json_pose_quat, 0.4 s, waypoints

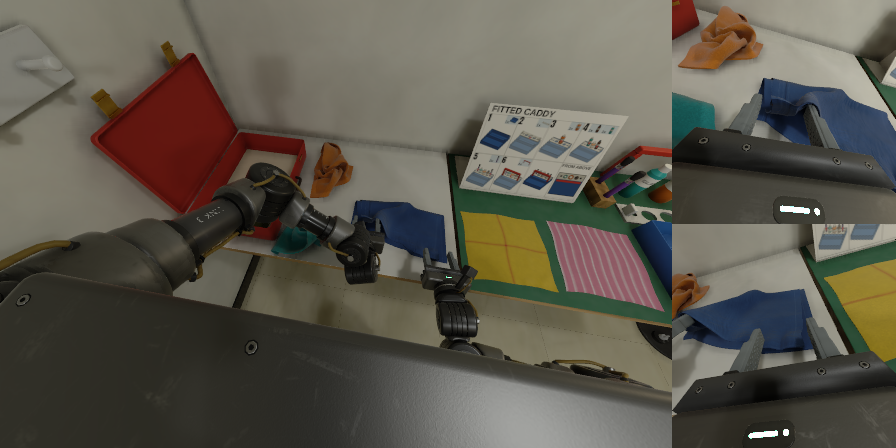R 448 -241 871, 94 0 -34, 0 -100 -1, 60. L 529 -17 870, 94 0 -34, 0 -100 1, 60. Base. Head 10 58. Camera 118 11 1496, 52 9 -85, 17 -98 0
{"right": {"position": [0.448, -0.241, 0.871], "rotation": [0.002, -0.819, 0.001, -0.573], "gripper": 0.060}, "left": {"position": [0.529, -0.017, 0.870], "rotation": [0.003, 0.819, 0.001, 0.574], "gripper": 0.060}, "base": [0.000, 0.000, 0.000], "head": [0.175, 1.013]}

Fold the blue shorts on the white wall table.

{"right": {"position": [0.448, -0.240, 0.871]}, "left": {"position": [0.503, -0.011, 0.875], "rotation": [0.000, 0.855, -0.001, 0.518]}, "head": [0.180, 1.003]}
